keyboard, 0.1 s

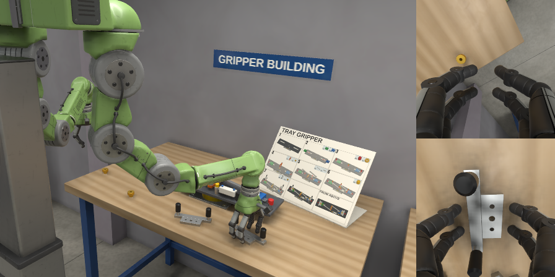R 156 663 984, 0 100 0, -69 -1 -73, 66, tips 19 -41 147, 18 41 147, -18 41 147, -18 -41 146. L -523 523 1425, 0 100 0, -92 0 -39, 23, tips 19 19 146, 18 -19 146, -18 -19 146, -18 18 146. Base. Camera 1534, 1 32 95, 100 -4 0

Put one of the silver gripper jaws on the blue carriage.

R> f2 L> x1
